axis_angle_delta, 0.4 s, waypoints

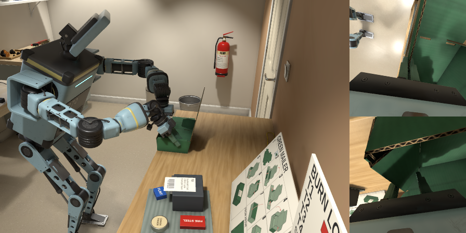R 672 -90 895, 62 4 -78, -6 100 0, 44. L 564 52 885, 5 -2 -100, 100 1 5, 3. Base. Camera 893 -1216 1605, -19 87 -45, 98 21 0

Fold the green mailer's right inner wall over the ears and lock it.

right position: -0.1 -0.7 0.0; rotation: 0.96 0.25 -0.10 12.2; gripper: 4.5
left position: -0.2 0.2 0.3; rotation: 0.51 0.67 -0.54 1.1; gripper: 4.2
base: 0.0 0.0 0.0
